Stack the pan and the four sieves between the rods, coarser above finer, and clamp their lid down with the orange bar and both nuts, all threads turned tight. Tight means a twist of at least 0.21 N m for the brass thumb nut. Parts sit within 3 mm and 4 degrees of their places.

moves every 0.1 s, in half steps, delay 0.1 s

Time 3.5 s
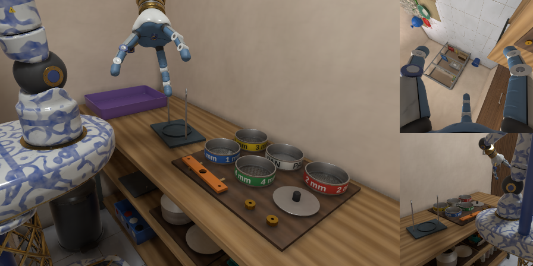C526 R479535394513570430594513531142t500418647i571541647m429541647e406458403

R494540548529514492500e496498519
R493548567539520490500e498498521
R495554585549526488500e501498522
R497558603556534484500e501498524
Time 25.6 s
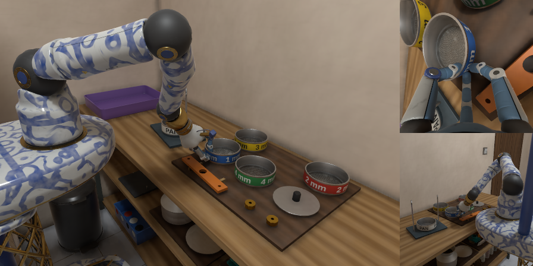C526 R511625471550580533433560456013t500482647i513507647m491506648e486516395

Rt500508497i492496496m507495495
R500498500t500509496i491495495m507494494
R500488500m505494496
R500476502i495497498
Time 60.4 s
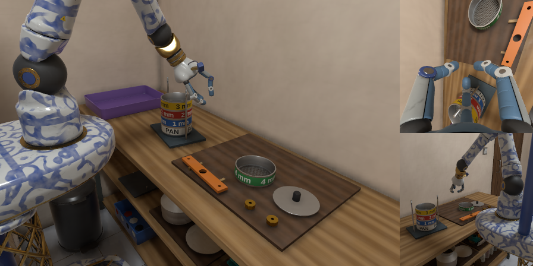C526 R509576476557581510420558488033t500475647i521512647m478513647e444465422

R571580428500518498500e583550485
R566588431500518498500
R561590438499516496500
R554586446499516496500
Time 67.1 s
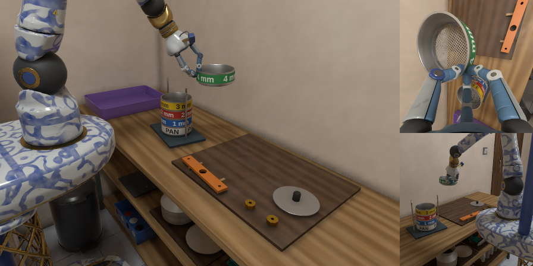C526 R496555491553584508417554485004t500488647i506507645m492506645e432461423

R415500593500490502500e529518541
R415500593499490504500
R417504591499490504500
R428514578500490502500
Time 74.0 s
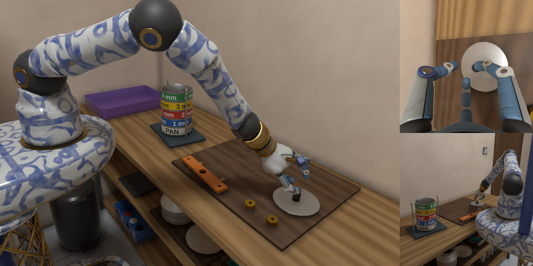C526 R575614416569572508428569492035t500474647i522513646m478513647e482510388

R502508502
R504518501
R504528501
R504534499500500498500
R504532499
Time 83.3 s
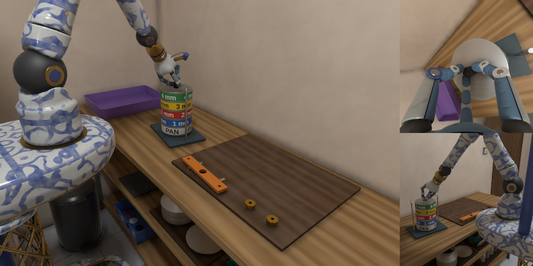C526 R478577533534578553460563433018t500486646i518510647m485508647e430468452

R500498500t500497499i501501499m499501499
R500496498t500497499i502501499m498501499
R500486498t500491500i506503499m494504499
R502472500i505503500m494504500
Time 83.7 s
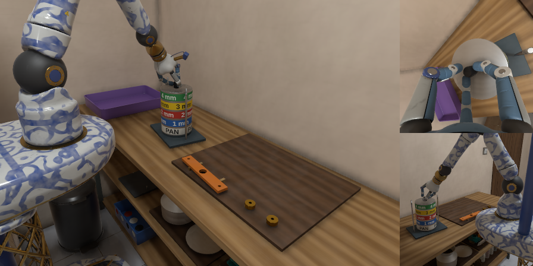C526 R478576532534578553460563433024t500483645i520511646m483510646e429468452

R504454497498500500500t500493502i502502501
R504444489496502503500t500495501i501501501m496502501
R508450472495504503500t500491501i505503501m493504501
R519464451493508506500t500487500i510506500m489506501
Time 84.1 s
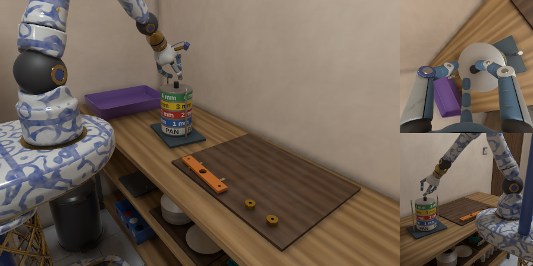C526 R478567531533579551458561433038t500474647i524514647m477513646e421465450

R530482428489510508500t500483500i514508500m486508500
R536494409486510509500t500486500i512507500m487507500
R541500393484512510500
R544500385484514511500
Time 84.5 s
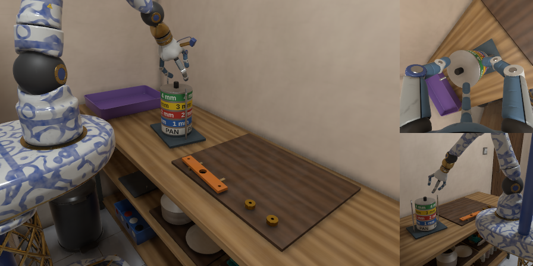C526 R484563514531585542450553431070t500456647i537522647m463521647e417462444

R545500381484514513500
R545502381482514514500
R545510381482514514500
R545522382484514513500
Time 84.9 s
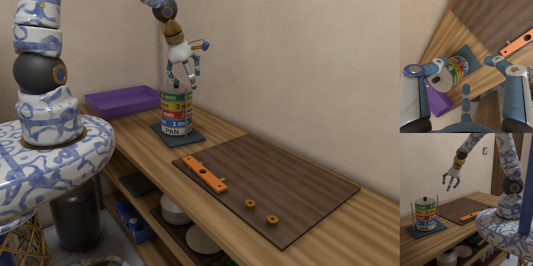C526 R494564488526592530439540432075t500454647i539523647m460523647e419460437

R542540387484514513500
R540556396482514514500
R534574409484512513500
R531590420485512515500
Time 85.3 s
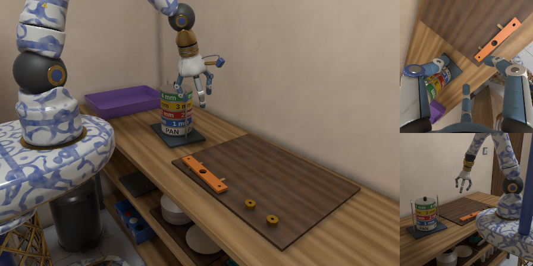C526 R502573465519597517429526435075t500454647i539523647m460523647e426462439

R526602436487514515500
R521610451487514515500
R513612465488512513500
R509606474488510513500
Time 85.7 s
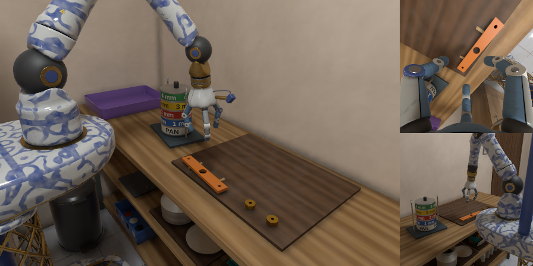C526 R507596451508599507420510440075t500454647i539523647m460523647e444473450

R506588480492510510500
R503568487493508507500
R502544491497506505500
R501526496498502502500
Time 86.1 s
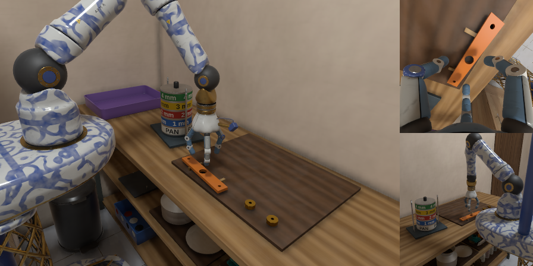C526 R508614448500600500416500445075t500454647i539523647m460523647e457487457

hold
hold
hold
R500500500
R500502500
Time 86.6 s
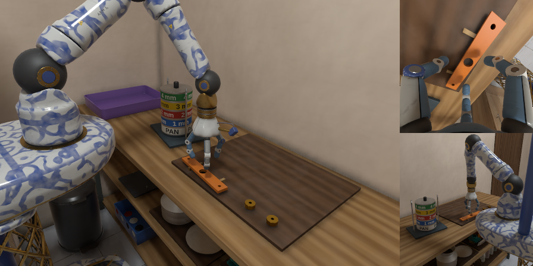C526 R508616447500600500416500446075t500454647i539523647m460523647e459490458

R495508497500502500500
R491518494
R484530491
R482540491
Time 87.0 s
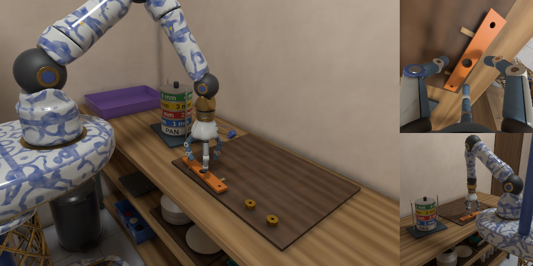C526 R507619446500600500415500447075t500454647i539523647m460523647e460491458

R487540495
R495532497
R498524498
R500516498
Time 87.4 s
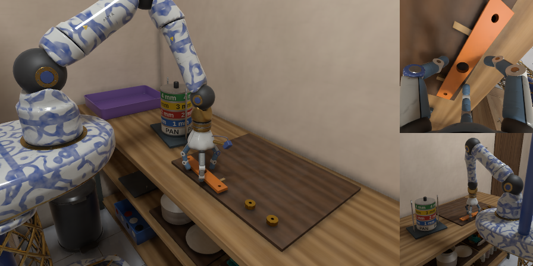C526 R505627445500600500416500447075t500454647i539523647m460523647e464494457

R500508500
hold
R500500500
R500500500t500506500i495497500m505498500
Rt500512500i490494500m510495500
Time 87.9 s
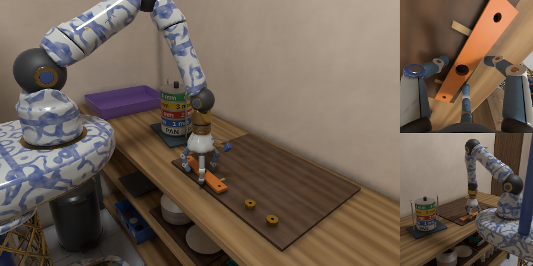C526 R505629445500600500416500447075t500454647i539523647m460523647e466496457

Rt500512500i489494500m511494500
Rt500511500i490494500m510494500
Rt500504499i495497499m504497499
Rt500506498i493495497m507496498
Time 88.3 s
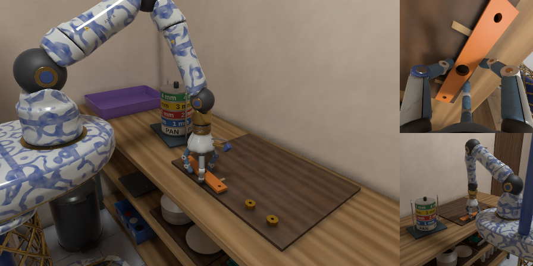C526 R505629445500600500416500447053t500466647i530518647m470517647e466496457

Rt500510496i489492495m511493495
Rt500511496
R500494500t500514496i490491496m509492496
R500482502i494491497m505492498
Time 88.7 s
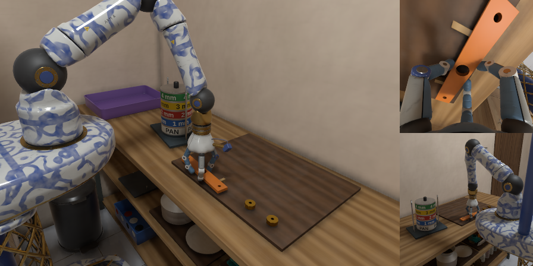C526 R505629445500600500415500447044t500467646i523516645m477516645e466496457

R499468504i495491498
R498458509t500513496i496491498m503491498
R498458509
R497468507i497490497m502490498
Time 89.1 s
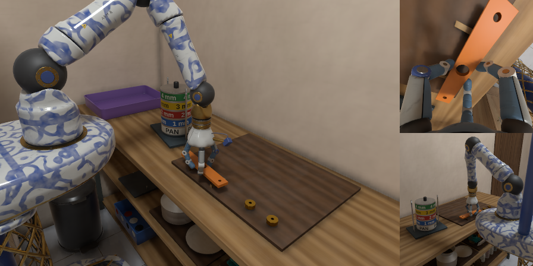C526 R504623446500600500416500446042t500467647i522516645m478516645e462492457

R499482504
hold
R500498500t500514496i498490498
hold
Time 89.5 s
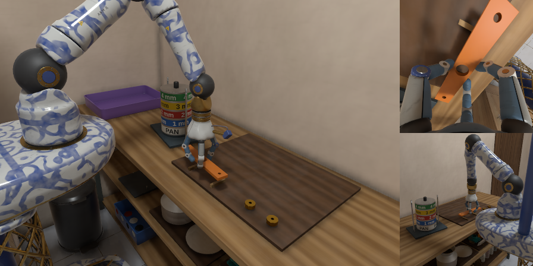C526 R504619447500600500416500446042t500466647i521515645m477515645e459490458

Ri499490498m502491498
R498492502500502498500
R497482507i500490498m500490498
R495466515
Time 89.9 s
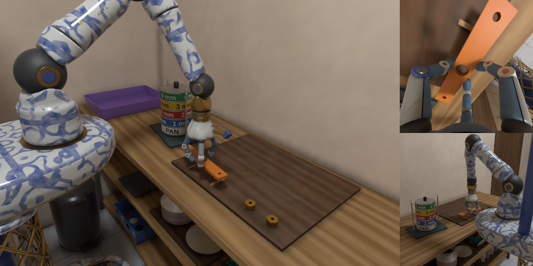C526 R504618447500600500415500447042t500466647i522514645m477515645e459489458

R492448522e464470501
R488426531i492494497m508495497e447460501
R484408540500502502500e431454502
R479398549e424452497
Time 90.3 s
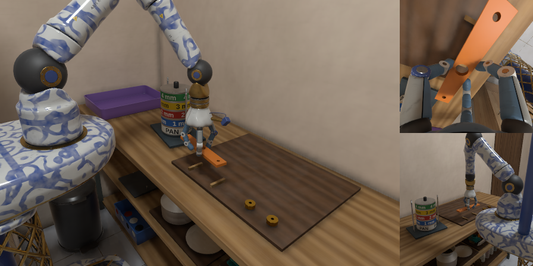C526 R502607452501600500415500447042t500465647i522514645m477514645e450483459

R478394553500502500500i494492497m505492497e423454491
R476396562t500512496i496492497m503492498e426460489
R472402573498502500500t500511497i498492498m501493499e434470489
R466416585498502502500i499492498
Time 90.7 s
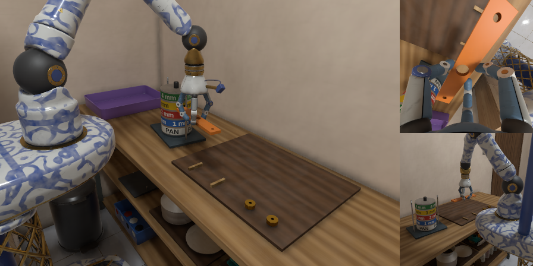C526 R497585463500600500414500448040t500467647i519516645m480516644e434473457

R463428596500502502500t500511497m500493499
R460444602500502500500i500493499e449506531
R457460607500502500500t500510497i498495499m502496499e441528561
R454476614e438546576
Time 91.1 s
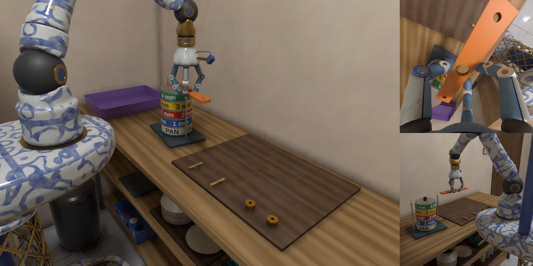C526 R490569483500600499414499450040t500466647i520515645m479515645e421470459

R452490616500502500500m501496499e441562582
R454500614e447568578
R457506607e454576573
R464508591e458582566
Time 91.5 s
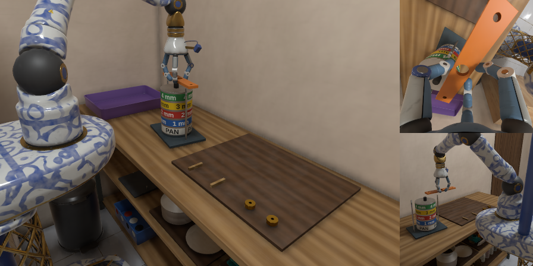C526 R480567508500600498413499451041t500466647i520516645m480516645e408483476

R470506574502502502500e465584558
R478504552e474572544
R486504531e485550528
R495502513e493528514
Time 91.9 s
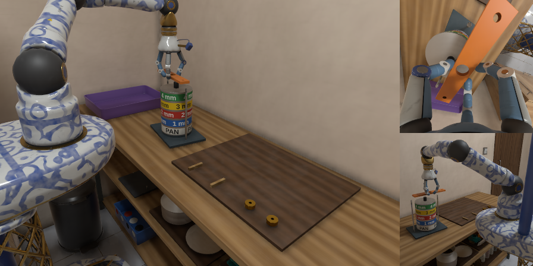C526 R473568524499600498412498452041t500466647i520516645m480516645e401500489

hold
R502498500
hold
hold
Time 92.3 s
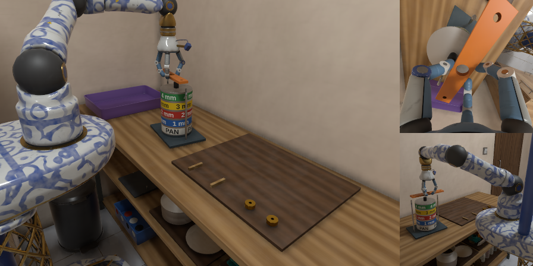C526 R472568526499600499412498452041t500466647i520516645m480516645e400504490

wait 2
R502502502
R505504505
R506506507e506516509
R506506507e504520509
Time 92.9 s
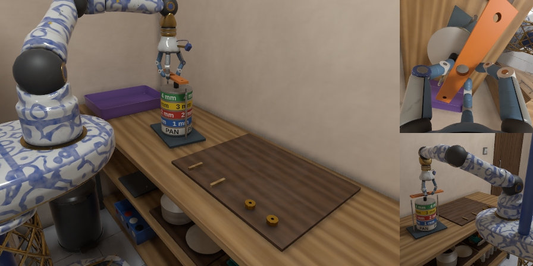C526 R473569527499600499412498452041t500466647i520516645m480516645e401504491

R506506507e506518509
R507504507e506516507
R505506505e504516507
R505506505e504516507
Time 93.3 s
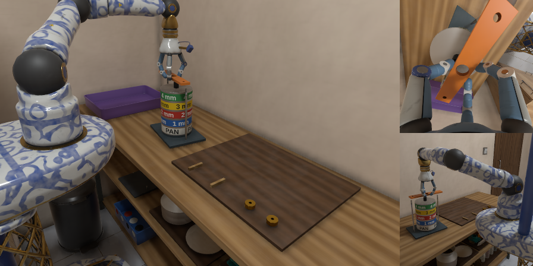C526 R474570528499600499412498452041t500466647i520516645m480516645e402508493

R506506507500502500500e506516507
R507506505e507516507
R506506507e506518507
R506504507e506520507
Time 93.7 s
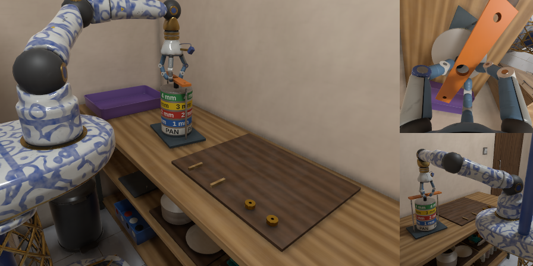C526 R476572530499600499412498453041t500466647i520516645m480516645e403512494

R505506505e506518507
R505508503
R502510502
R500510500
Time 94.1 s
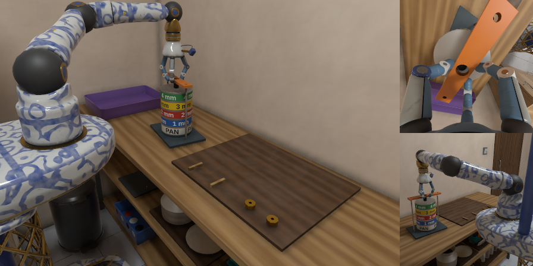C526 R477574531499600499412498453041t500466647i520516645m480516645e404516496

R500508500
R500508500
R502510500m500494499
R502510500
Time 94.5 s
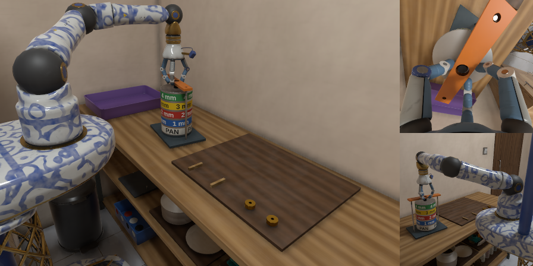C526 R477576531499600499412498453041t500466647i520516645m480516645e404516496

R500508500
R500508498
R500510498
R500510500
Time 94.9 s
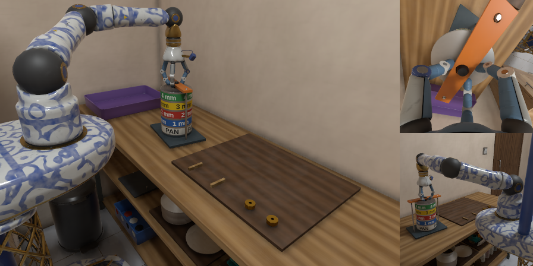C526 R477579531499600499412498453041t500466647i520516645m479515645e404517496

R500508500
Ri499493498m501495499
R500498500
Ri498492498m502494499
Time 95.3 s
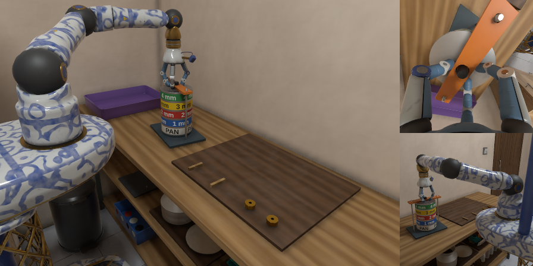C526 R477580531499600499412499453041t500466647i520516645m479516645e404518496

hold
hold
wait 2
Ri497495498m502495498
Rt500504499i499497499m501498499
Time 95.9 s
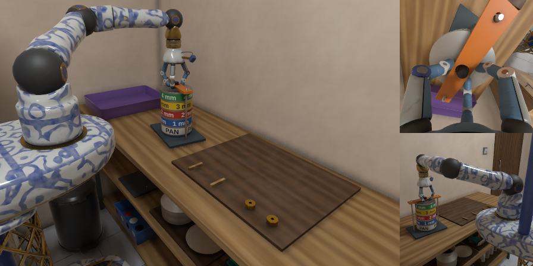C526 R477580531499600499412498453040t500466647i520515645m479515645e404518496

Rt500499500i501500500m499500500
Ri501500500m499500500
R500496500t500498500i502501500m498501500
R500494500t500498500i502501500m497501500
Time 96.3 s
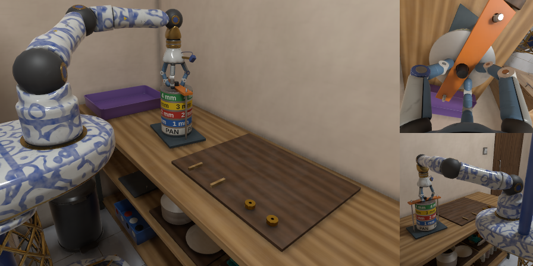C526 R477580531499600499412498453043t500464647i520516645m479516645e404518496

R500486500t500496499i504502500m496502500
R500474498t500495499i510504501m490504501
R503458493500496500500t500497500i511503502m490503502
R505446487500490500500t500503500i502497502m499497502
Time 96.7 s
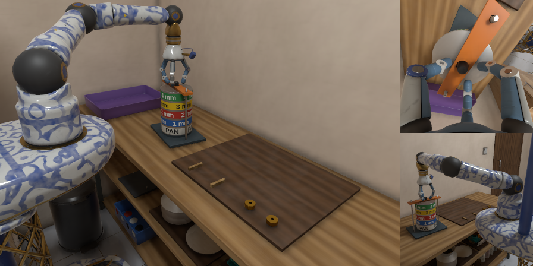C526 R477576531499600499412498453055t500460646i526519645m473519645e404516496

R515452472498480500500t500510500i499496501m501497501
R525468454498470500500t500510500m503497500e511478492
R539484431498462500500t500505500i497498500m503498500e511480492
R547492413498454500500e516476490
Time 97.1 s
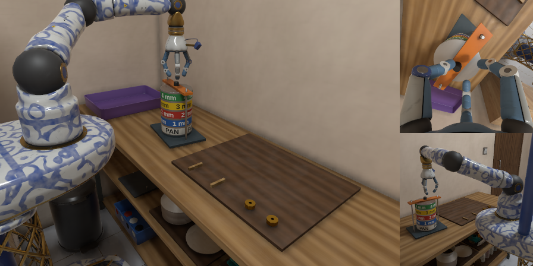C526 R481567523499600499422498438048t500468646i528516647m472517647e406510494

R554498397498446500500t500504499i493496498m507496498e524472489
R559502390498442500500t500501500i499499500m501499500e534470485
R561508387498440500500t500505499i494497498m505497498e541472483
R559516388498440500500t500499501i503502501m498501501e550474484
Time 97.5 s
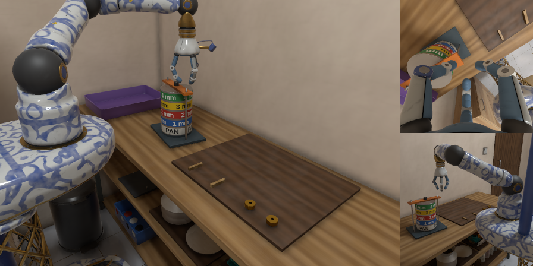C526 R493567501500600499453499412040t500471646i524514646m476514646e411504491

R559522390498438500500e556476482
R559528392496438501500e561480479
R557536392496440501500t500499500e567486476
R556542395498440500500e570490473
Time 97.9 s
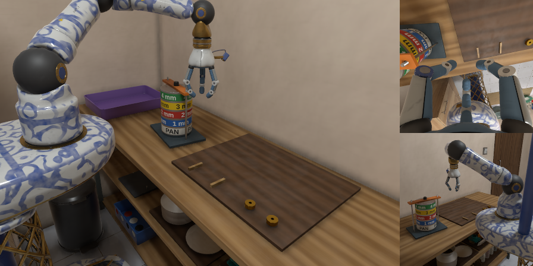C526 R505573477499600499497499400043t500470647i526515647m475515647e423499487

R554550397498440500500e576496470
R553556399498440500500e579502467
R551560402498440500500e583510465
R550564404500438500500e584516460
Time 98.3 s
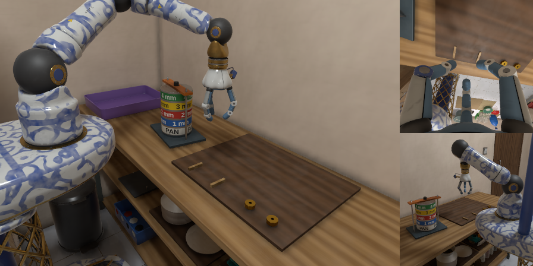C526 R517584455500600499540499408044t500470647i526515647m474515647e440498480

R550568404500438500500e585522456
R550568406498440500500
R549568408498440500500
R546568407500440502500
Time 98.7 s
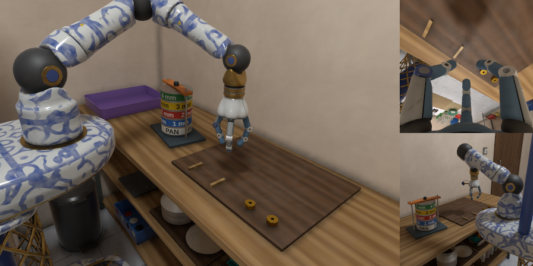C526 R528599435500600500577500436044t500470647i526515647m474515647e459502470

R545566411500442502500e573542438
R544562417500446500500e563546440
R535550434500456500500
R526538448500466500500
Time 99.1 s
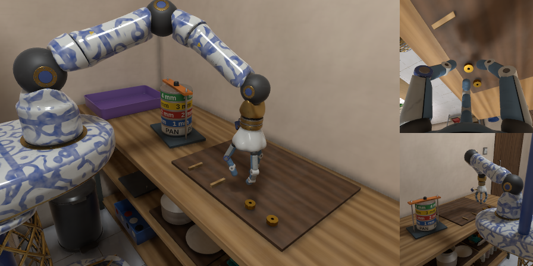C526 R538613416499600500596501472044t500470647i526515647m474515647e476511456

R517524466498476498500
R510514480500486498500
R504506491
hold
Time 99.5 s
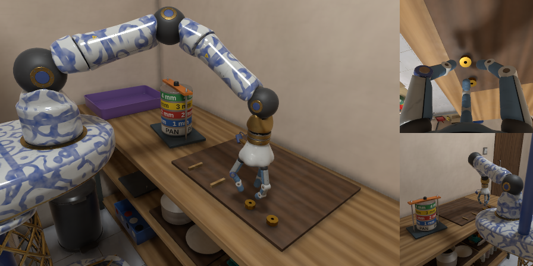C526 R541618409500600500599500487044t500470647i526515647m474515647e481516448

hold
hold
R500508500
R500518500498500500500
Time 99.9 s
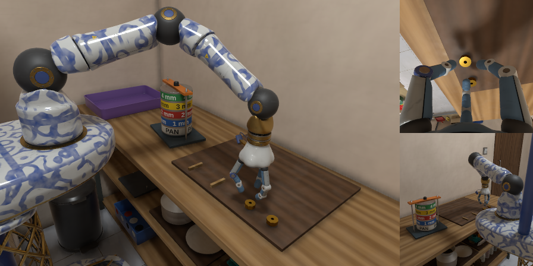C526 R541618409500600500599500487044t500470647i526515647m474515647e482516448

R498532498
R498540498
R498538498
R500530498
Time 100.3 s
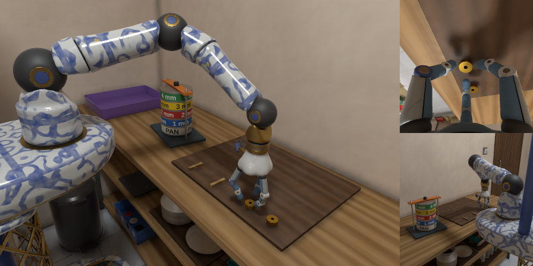C526 R541625409500600499599500487044t500470647i526515647m474515647e483520448

R500522500e503518504
R500516500
hold
hold
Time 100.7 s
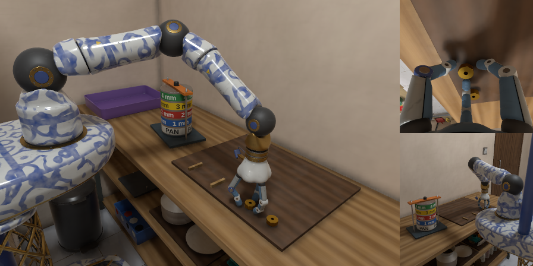C526 R541630409500600499599500487044t500470647i526515647m474515647e484524447

Rt500503500i498498500m502499500
R500500502t500509500i493496500m507496500
Rt500505500i497498500m503498500
Rt500506498i492495497m508495497
Rt500502500i498499500m502499500
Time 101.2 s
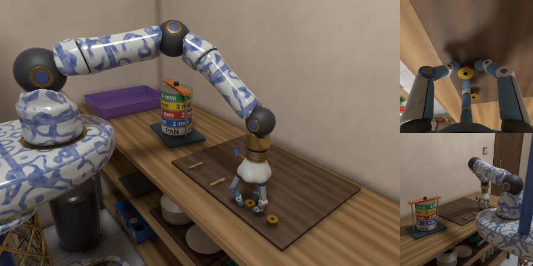C526 R541630409500600499599500487033t500476647i522513647m478513647e484524448

Rt500505500i496498500m504498500
Rt500498501m498501501
Rt500498500i497498500
Rt500507497i493496496m508495496
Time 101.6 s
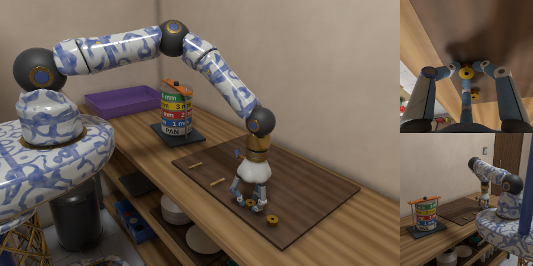C526 R541630409500600499599500487028t500478647i519511646m481512647e484524448

Rt500516493i484491491m518489491
Rt500521490i478488486m525486485
Rt500513494i485492492m517490491
R500498500t500512495i486493493m516490492
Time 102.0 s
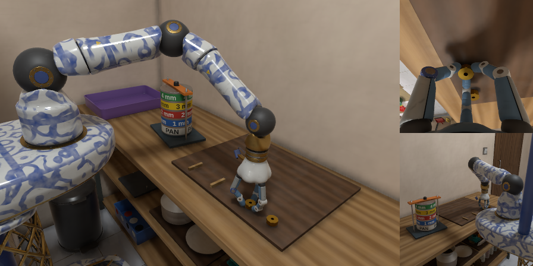C526 R541630409500600499599500487024t500480646i516509645m482511646e484524448

R498488500
R498476502
R497464505
R495456507
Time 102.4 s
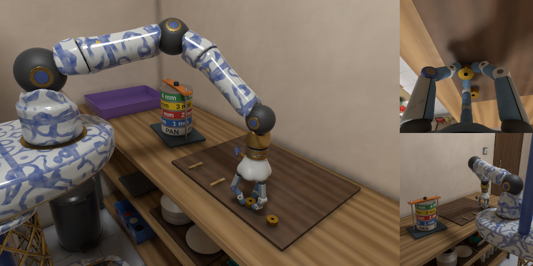C526 R541628409500600499599500487024t500480646i516509645m482511646e483522448

R495462507t500514494i483492491m519488490
R497476505t500516493i481491490m521487488
Rt500517492i479490488m523485486
Rt500517491
